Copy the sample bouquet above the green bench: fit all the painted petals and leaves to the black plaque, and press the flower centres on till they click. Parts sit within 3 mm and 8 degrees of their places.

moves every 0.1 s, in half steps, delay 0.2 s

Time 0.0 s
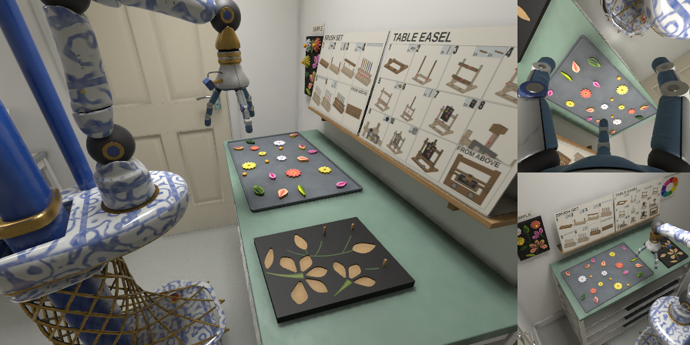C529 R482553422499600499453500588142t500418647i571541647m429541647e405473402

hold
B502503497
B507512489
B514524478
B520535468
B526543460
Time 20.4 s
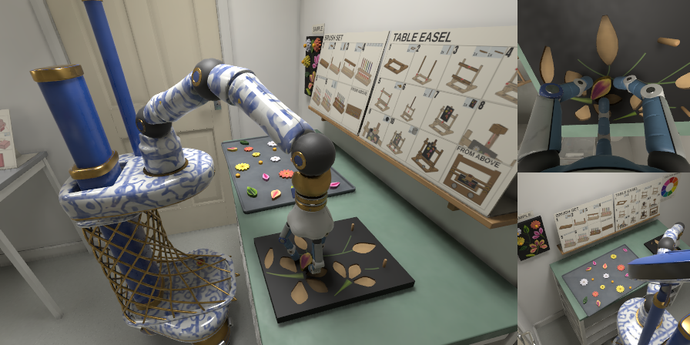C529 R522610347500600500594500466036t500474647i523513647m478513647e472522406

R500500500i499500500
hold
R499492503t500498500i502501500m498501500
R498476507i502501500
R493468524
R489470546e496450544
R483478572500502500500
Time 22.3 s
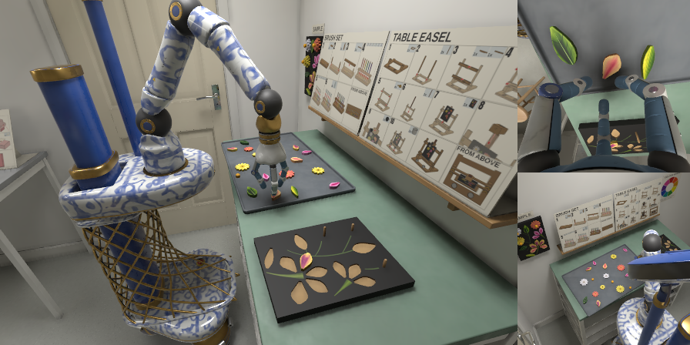C529 R504603414500600499591500459040t500472647i524514647m476514647e453485448

R470500621
R471500618503504501500
R470500621503504501500
R468500621503504501500
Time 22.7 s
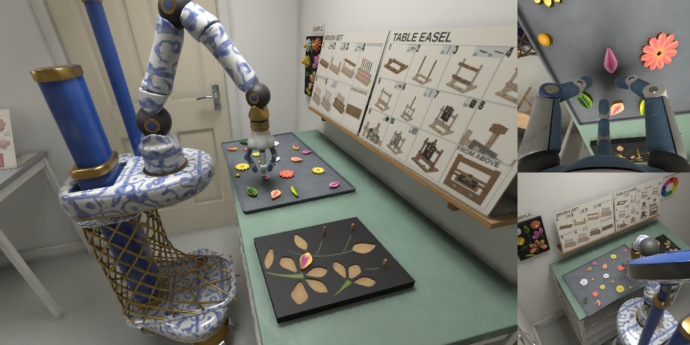C529 R498603441500600498590500457040t500472647i524514647m476514647e444480457

R468498621503504501500
R468498621503504501500
R468500621e480502541
R470500621503504501500
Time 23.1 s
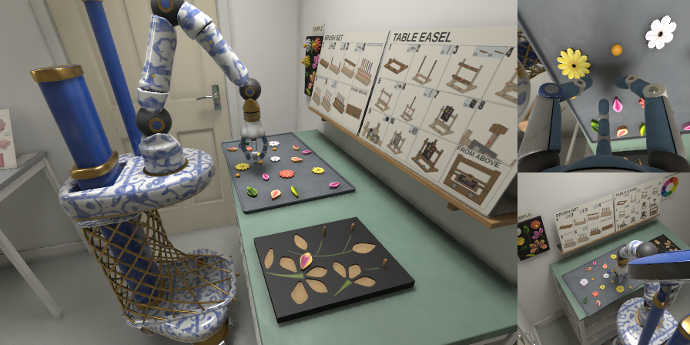C529 R491603467500600499589500454040t500472647i524514647m476514647e437478464

R470498621
R470498619501504502500
R471500618
R473500609502504499500
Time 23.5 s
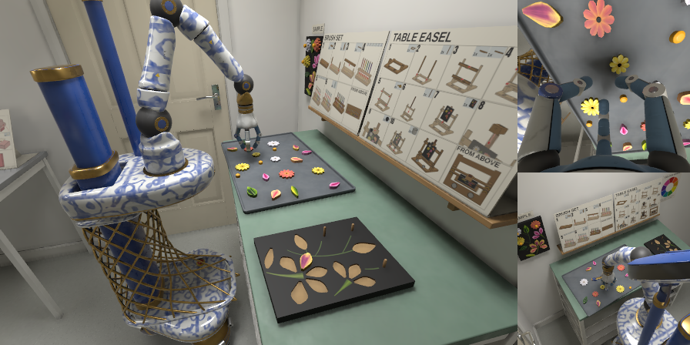C529 R484603493499600499587500451040t500472647i524514647m476514647e433479473

R475498598
R479500586503502501500
R483502574503502501500
R487504560
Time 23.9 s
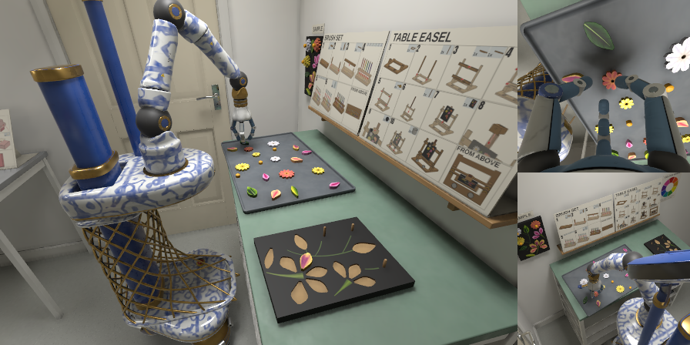C529 R478603517500600499586500449040t500472647i524514647m476514647e431482483

R488506544
R492508530502502499500
R497508516
R498506507
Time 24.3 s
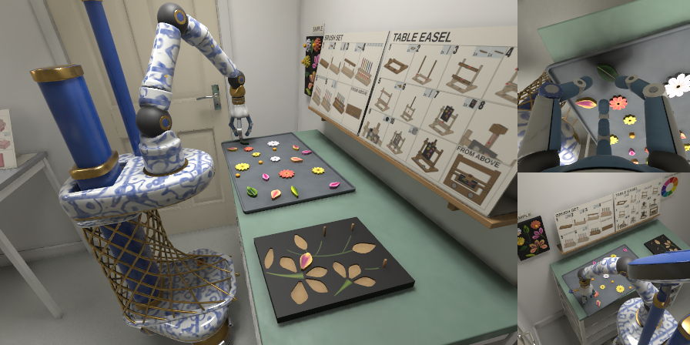C529 R474604531499600499586500448040t500472647i524514647m476514647e431485490

R501506502
R500504500
hold
R499500498
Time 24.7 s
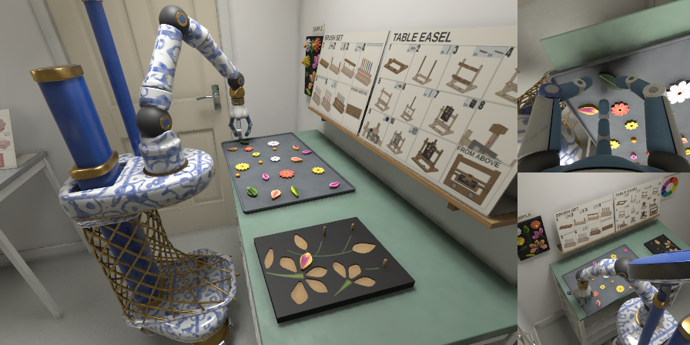C529 R474605533499600500585500447040t500472647i524514647m476514647e432486491

hold
hold
hold
R503502501498494501500
R504506501498488501500
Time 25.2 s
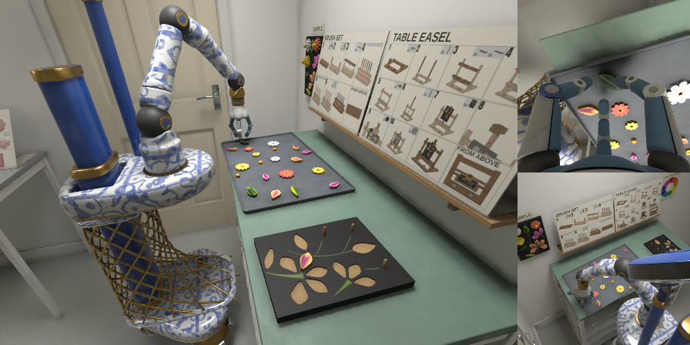C529 R474606533499600500585500447040t500472647i524514647m476514647e432486491

R504520501500490500500
R504530499500494500500
R502528499
R500522500
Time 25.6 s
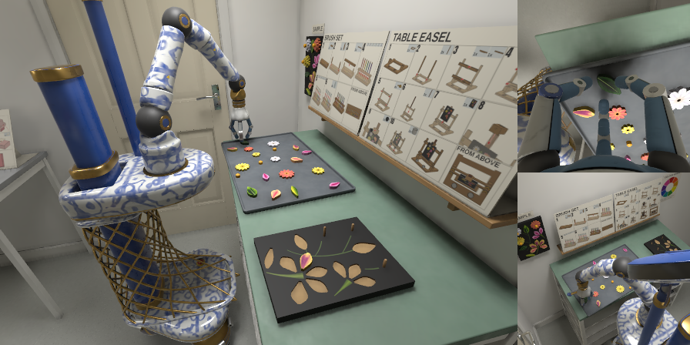C529 R475609533499600499588500453040t500472647i524514647m476514647e433487493

hold
R500504500
hold
hold
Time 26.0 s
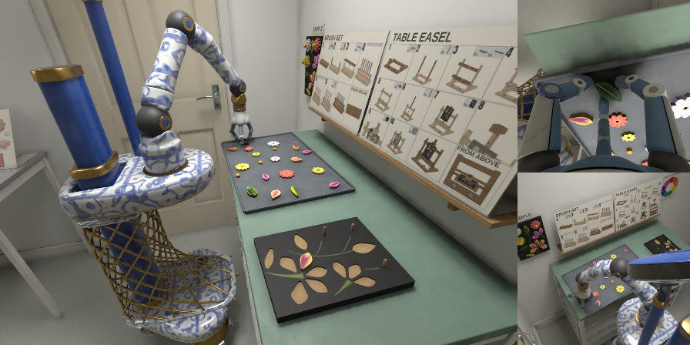C529 R475613533499600499589500454040t500472647i524514647m476514647e435490495

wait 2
Rt500506500i495498500m504497500
hold
Rt500506500i495497500m504497500
Rt500506500i496497500m505497500
Rt500501499i499499499m502499499
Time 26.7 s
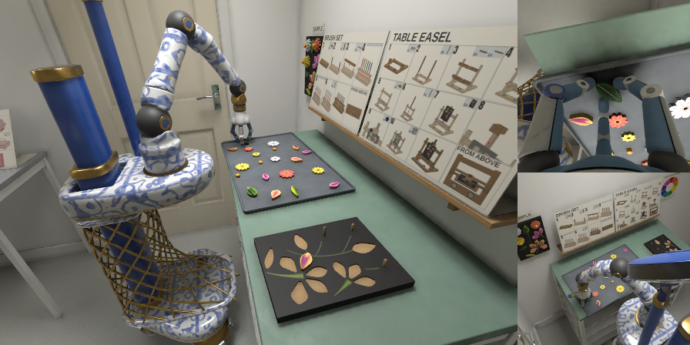C529 R475613533499600499589500454031t500477647i520512647m479512647e435490495

Rt500502498i496498498m504498498
Rm503499498
hold
Rt500501500m503500499
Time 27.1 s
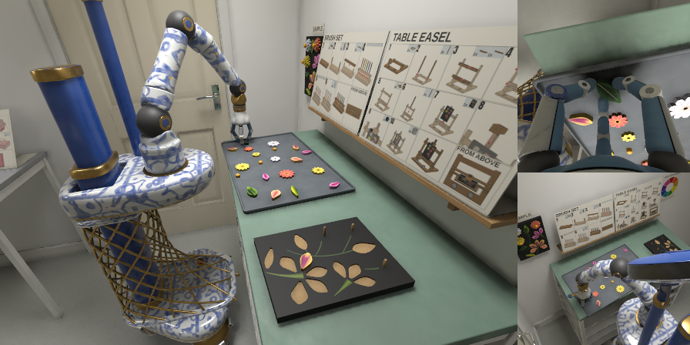C529 R475613533499600499589500454028t500479646i520512647m480510646e435490495

hold
hold
R501482496m503501499
R501466491500496500500
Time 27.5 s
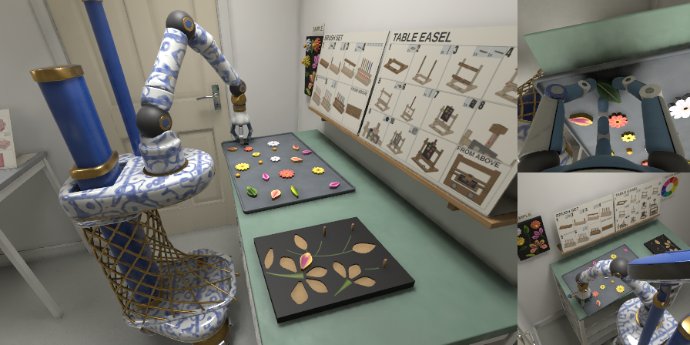C529 R475613533499600499589500454028t500480646i520512647m480510646e435490495

R506460470500488500500
R514462449500478500500
R521472421500468500500
R527486402500460500500
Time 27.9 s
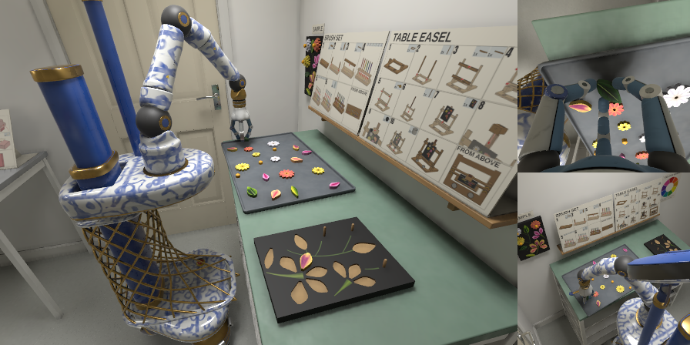C529 R476606528499600499591500460028t500480646i520512647m480511646e434486491

R532494387500452500500
R534498380497450499500i495498498
R534500378497450499500
R534502378497450499500
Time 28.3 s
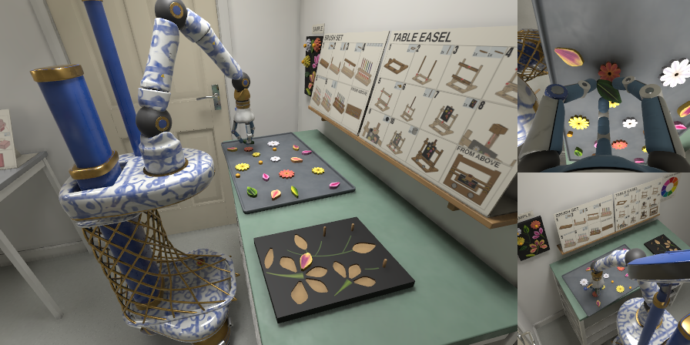C529 R482603506500600500600500491028t500480646i520512647m480511646e435481477

R534500380498450501500
R532500381498450501500
R534500378497450499500
R533500376497448499500
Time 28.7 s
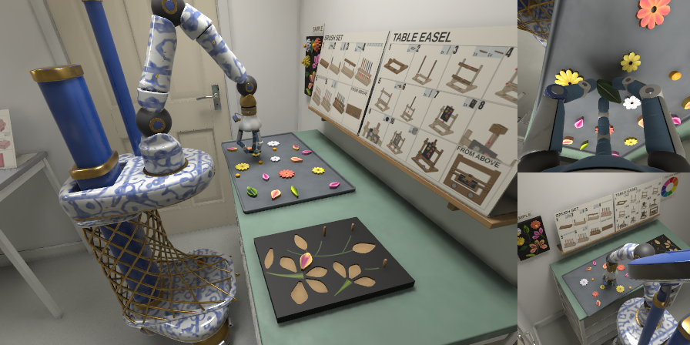C529 R489603480499600500596501529028t500480646i520512647m480511646e437479466

R534500378497448499500
R534500378497450499500
R534500378497450499500
R534500378497450499500
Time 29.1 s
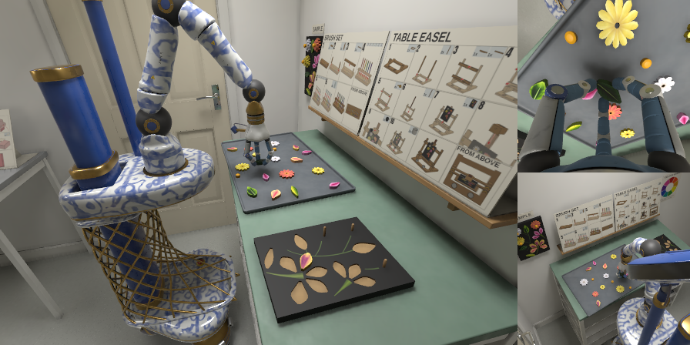C529 R496603453500600500577500563028t500480646i520512647m480511646e441479457

R535500377497450499500
R535498377497450499500
R534498378498448501500
R532500379497450499500
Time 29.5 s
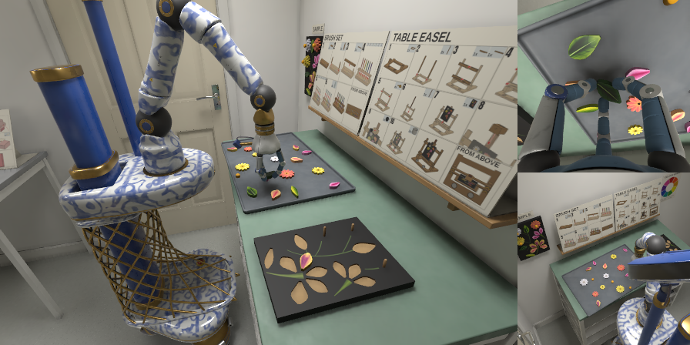C529 R503603427500600500548500588028t500480646i520512647m480511646e447482446

R533500376497450499500
R534498378497450499500
R534500380497450499500
R532500385497452499500
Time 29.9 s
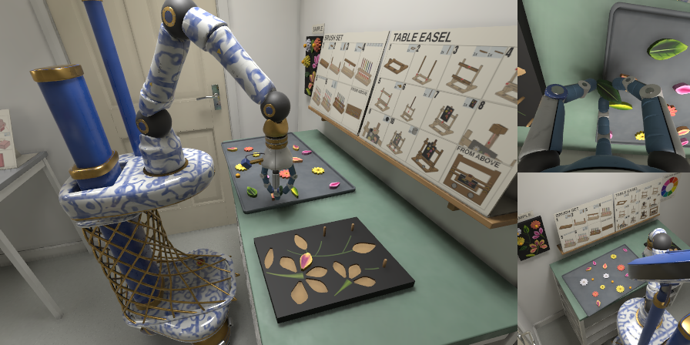C529 R510603400500600500511500599028t500480646i520512647m480511646e454488433

R529500395497456499500e521542444
R526500406497460499500e519544451
R523502420497466499500
R519502432499472498500
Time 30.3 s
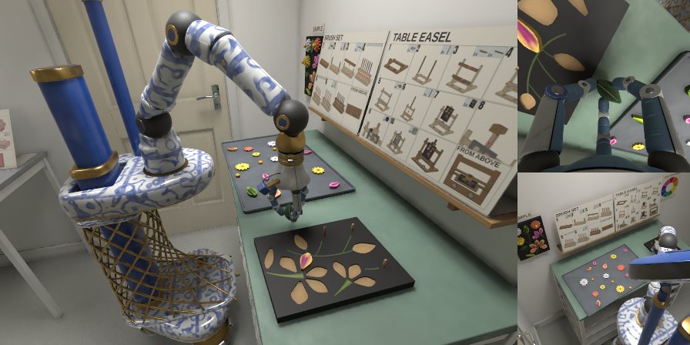C529 R517603376500600500476500597028t500480646i520512647m480511646e459497418

R516504448499478498500
R512508462497484499500
R507508478497490499500
R502508489
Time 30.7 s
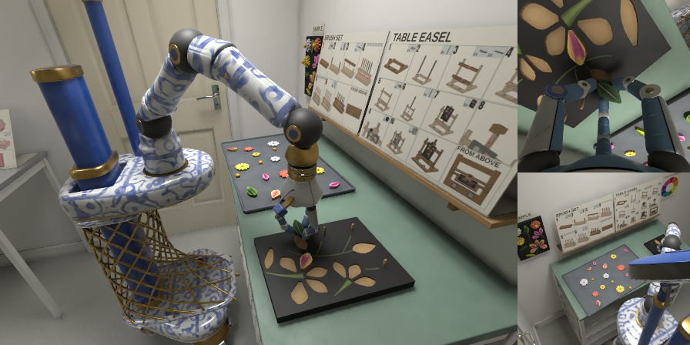C529 R521604361500600500456500590028t500480646i520512647m480511646e462507408

R501508496
hold
R501502502
hold
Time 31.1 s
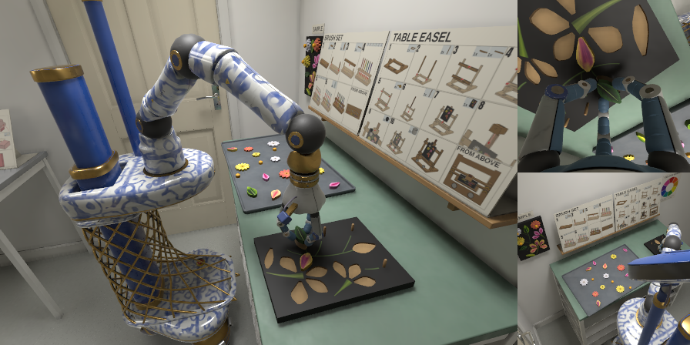C529 R521606360500600499455501589028t500480646i520512647m480511646e462509407

hold
hold
R500500500
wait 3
R501500502501492502500
R503502501501486502500
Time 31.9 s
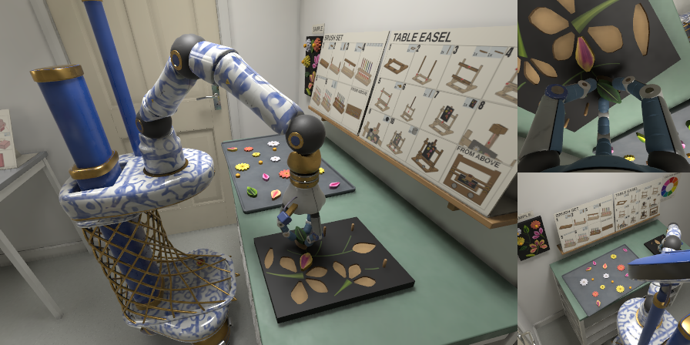C529 R521606360501600499455501589028t500480646i520512647m480511646e462509407

R502510499501488502500
R500518500500492500500
R500516500500496500500
R500510500
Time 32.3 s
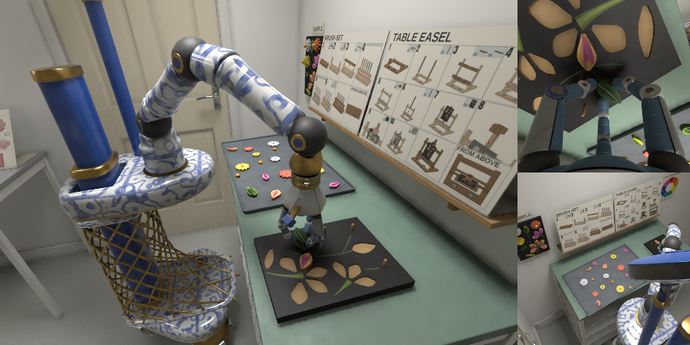C529 R521608360499600500448500585028t500480646i520512647m480511646e463510406

hold
R500502500
R500502500
hold
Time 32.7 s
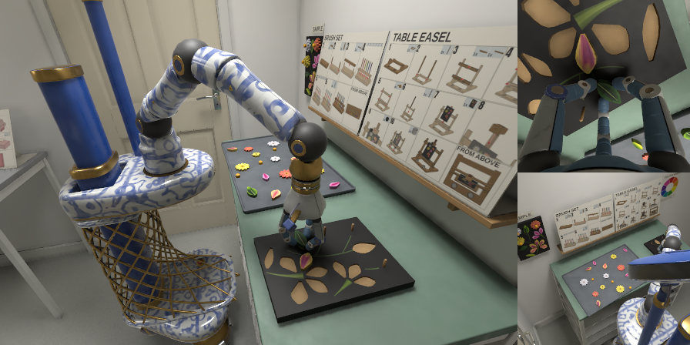C529 R521610360499600500447500585028t500480646i520512647m480511646e463511405

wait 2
Ri498499499m501500500
Rt500501500i499500500m501500500
Rt500499500i501500500m499501500
Rt500498500i501501500m498501500
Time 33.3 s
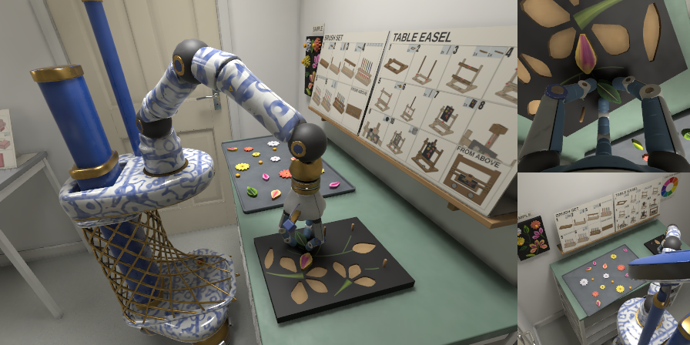C529 R521610360499600500447500585028t500480646i520512647m480511646e464511405

Rt500497500i502501500m498502500
Rt500497500i502501500m498501500
Ri502501500
Rm500500499
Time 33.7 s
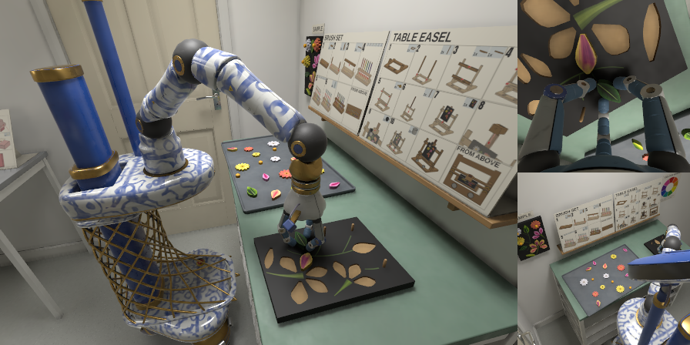C529 R521610360499600500447500585032t500478646i521513647m478512646e463511405

Rm501500500
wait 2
R499484504t500499500i501501500m499500500
R496470512500502500500
R489466534500506500500t500498500m499501500
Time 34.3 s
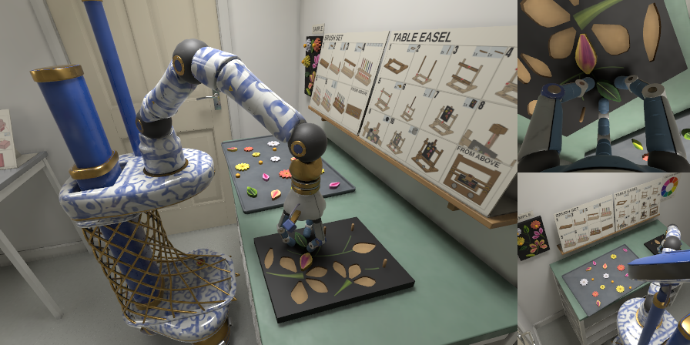C529 R521610360499600500447500585035t500476646i523514647m478513646e463511405

R479472556500510500500t500498500m499501500
R470482578500516500500t500498500i500499500
R464490595501520502500
R461496607501520502500
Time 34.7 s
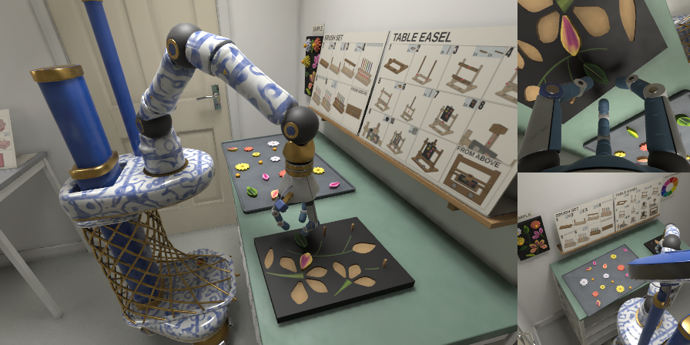C529 R518603369500600499452501588038t500473646i524514647m477513646e460503411

R460500616503522501500
R458500616503522501500
R460500616503522501500
R459502618503522501500
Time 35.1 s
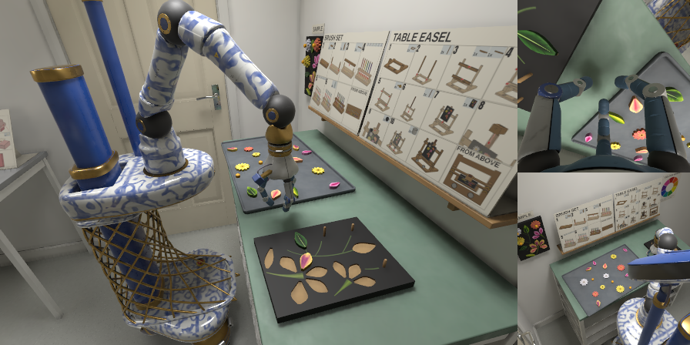C529 R509603393500600499467501594039t500473646i524513647m477514646e454491424

R458502616503522501500
R458500616501524502500
R460500616501524502500
R460500616503522501500
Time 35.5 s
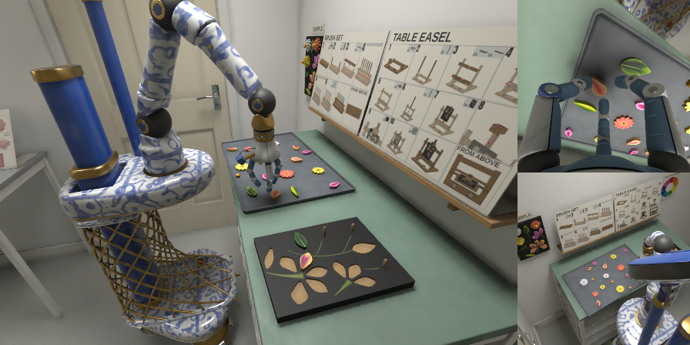C529 R500603418500600499484501599039t500473646i524513647m477514646e446483437

R458500616503522501500
R458500616503522501500
R459500618503522501500
R458500616503522501500
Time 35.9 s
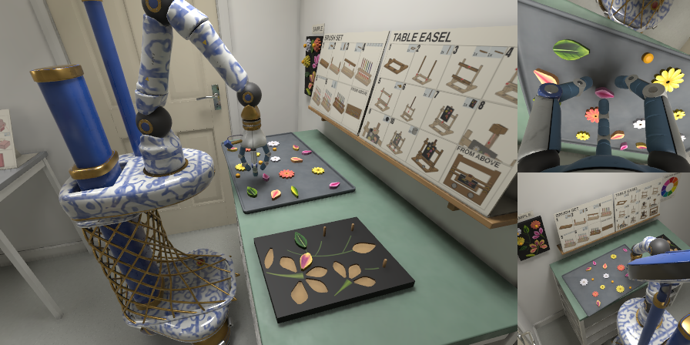C529 R490603447500600499503501600039t500473646i524513647m477514646e436477449

R458500616503522501500
R461500618503522501500
R461500618503522501500
R461500613503522501500
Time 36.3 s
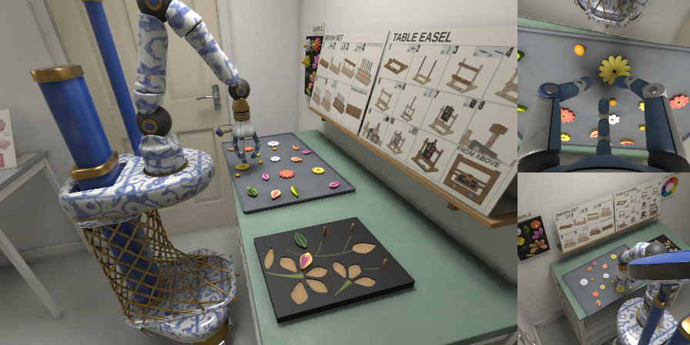C529 R482603469500600499518501598039t500473646i524513647m477514646e432476455

R463500611503520501500
R466500601503518501500
R469500592503518501500
R474500577503516501500e506506534
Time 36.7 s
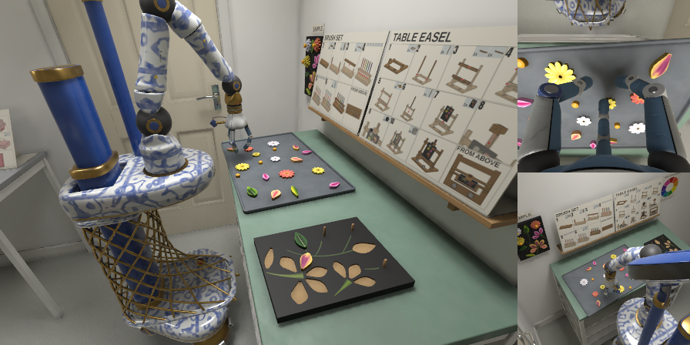C529 R473603493500600499534501594039t500473646i524513647m477514646e431477461

R478502565503512501500e505506532
R482506553503508501500
R487508536503506501500
R493508522
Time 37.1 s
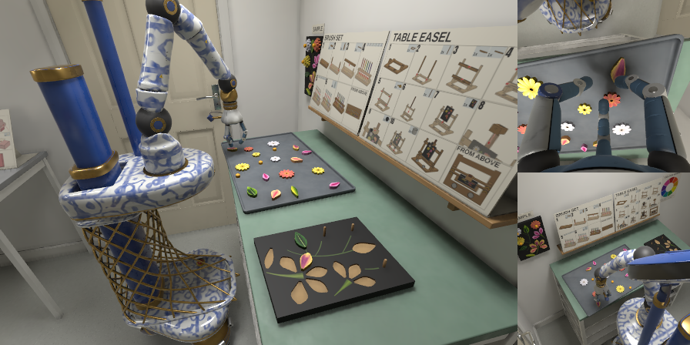C529 R467603509500600499544501590039t500473646i524513647m477514646e432478468

R497508510
R499506503
R500504500
R500502500
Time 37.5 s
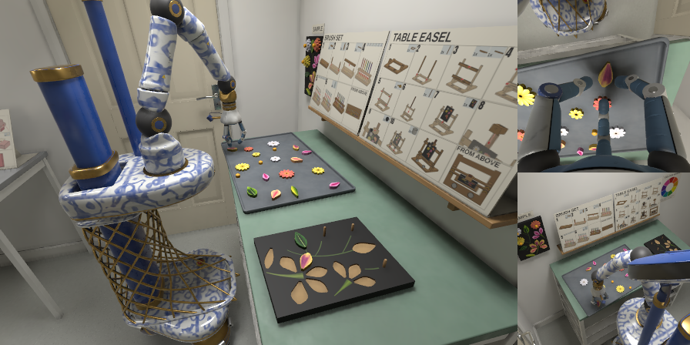C529 R466605513499600500546501589039t500473646i524513647m477514646e434479472

hold
R500500500
R500500500500502500500
hold
hold
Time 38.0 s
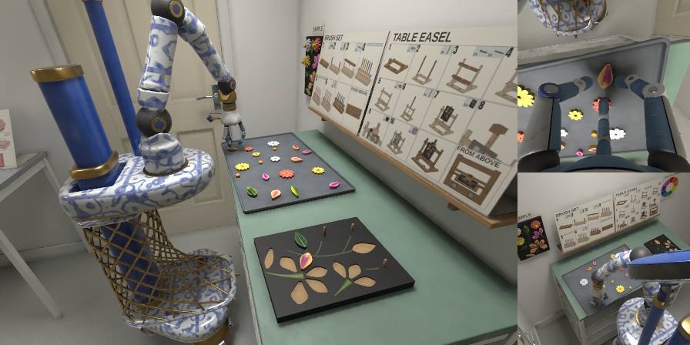C529 R466606513499600500546500589039t500473646i524513647m477514646e434479472

R501506504500502500500
R500514506499504498500
R499522504
R500526500
